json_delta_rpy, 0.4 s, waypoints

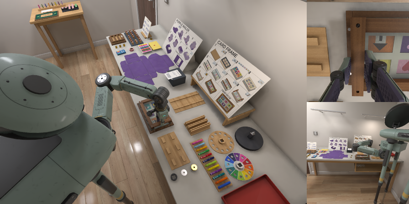R 554 -125 60, 0 0 -100, 56 83 0, 22. Base. Camera 92 -416 920, 51 38 -77, 55 -83 -4

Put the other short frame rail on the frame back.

{"arm": {"position": {"x": -0.1, "y": 0.2, "z": -2.1}, "grip": 0.11}, "base": {"forward": -0.1, "left": 0.0, "turn_left": 0.0}}
